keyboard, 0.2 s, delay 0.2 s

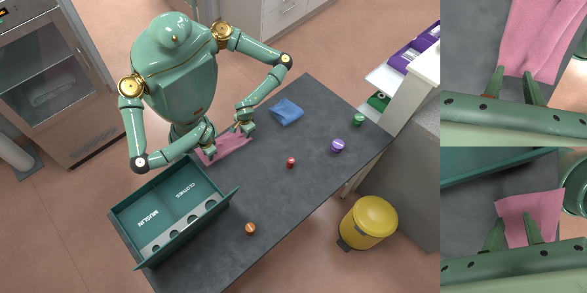R -159 1351 741, 1 100 -1, -60 2 80, 33. L 23 1351 861, 1 100 0, -58 1 81, 33. Base. Camera 1398, -6 86 50, 100 8 0

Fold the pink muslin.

R> a1 f4 s4 L> d4 f5 s1
